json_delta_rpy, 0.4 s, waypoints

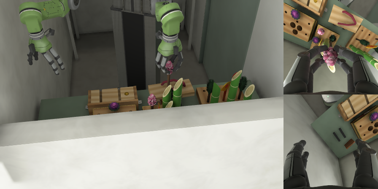R 565 -153 304, 0 0 -100, 14 99 0, 126, tips 18 -74 147, 18 74 147, -18 74 147, -18 -74 147. L 428 364 314, -1 0 -100, -78 62 1, 15, tips 19 15 145, 18 -16 145, -18 -15 145, -18 14 145. Base. Camera 1433 644 1188, -66 -27 -70, -35 94 -3

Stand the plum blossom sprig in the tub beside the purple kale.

{"right": {"position": {"x": -0.6, "y": -0.7, "z": 0.2}, "rotation": {"roll": 0.1, "pitch": 0.0, "yaw": 0.0}}, "left": {"position": {"x": 59.1, "y": -139.4, "z": -66.4}, "rotation": {"roll": 0.0, "pitch": -0.5, "yaw": 3.7}, "grip": 0.00, "thumb": {"thumb_x": -0.2, "thumb_y": -6.1, "thumb_z": -2.3}, "index": {"index_x": 0.0, "index_y": 9.1, "index_z": -3.4}, "middle": {"middle_x": 0.0, "middle_y": 9.8, "middle_z": -4.1}, "ring": {"ring_x": 0.0, "ring_y": -9.2, "ring_z": -3.5}}, "base": {"forward": 0.2, "left": -0.1, "turn_left": 0.0}}
